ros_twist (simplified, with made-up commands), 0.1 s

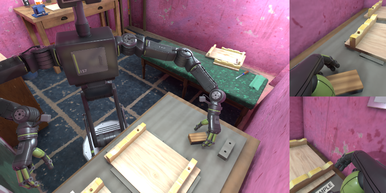R 563 -242 178, 41 30 -86, 84 -50 23, 56, tips 15 11 124, 23 82 125, 7 82 126, -10 40 66, -22 39 60. L 540 451 47, -6 -46 -89, -100 8 2, 80, tips 15 1 124, 24 -95 126, 7 -94 125, -10 -40 67, -21 -40 56. Base. Camera 910 17 797, -68 24 -69, 32 95 1

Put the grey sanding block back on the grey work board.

right_twist: {linear: {x: -0.003, y: -0.001, z: 0.002}, angular: {x: 0.00, y: 0.00, z: 0.00}}
right_gripper: {position: 0.056}
right_thumb: {thumb_x: 0.000, thumb_y: 0.000, thumb_z: 0.000}
right_index: {index_x: 0.000, index_y: 0.000, index_z: 0.000}
right_middle: {middle_x: 0.000, middle_y: 0.000, middle_z: 0.000}
right_ring: {ring_x: 0.000, ring_y: 0.000, ring_z: 0.000}
right_little: {little_x: 0.000, little_y: 0.000, little_z: 0.000}
left_twist: {linear: {x: -0.004, y: 0.007, z: 0.149}, angular: {x: 0.00, y: 0.00, z: 0.00}}
left_gripper: {position: 0.080}
left_thumb: {thumb_x: 0.000, thumb_y: 0.000, thumb_z: 0.000}
left_index: {index_x: 0.000, index_y: 0.000, index_z: 0.000}
left_middle: {middle_x: 0.000, middle_y: 0.000, middle_z: 0.000}
left_ring: {ring_x: 0.000, ring_y: 0.000, ring_z: 0.000}
left_little: {little_x: 0.000, little_y: 0.000, little_z: 0.000}
cmd_vel: {linear: {x: 0.000, y: 0.000}, angular: {z: 0.00}}
